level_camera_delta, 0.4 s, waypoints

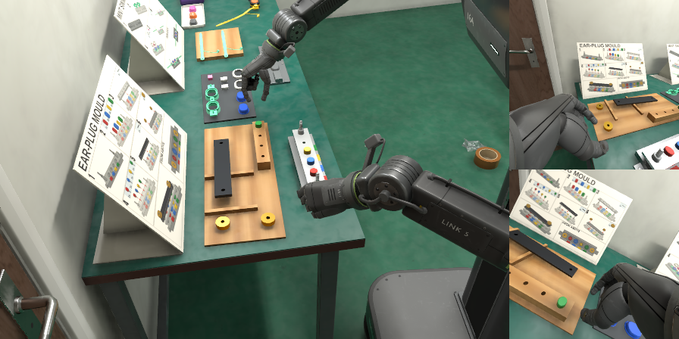R -48 716 1100, 0 97 -26, -100 -1 -3, 15, tips 13 20 104, 13 59 106, 6 36 62, -9 34 56, -18 33 50. L 69 659 667, -9 75 65, 99 -1 14, 18, tips 12 -18 104, 13 -61 106, 5 -36 62, -9 -34 55, -18 -33 50. Base. Camera 812, -5 66 75, 100 7 0

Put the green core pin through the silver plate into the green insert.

R500518481501500499501t500499500i500501499m500500500l500500500 L500500500500500500501t500501500i500500500m500500500r500500499l500500500
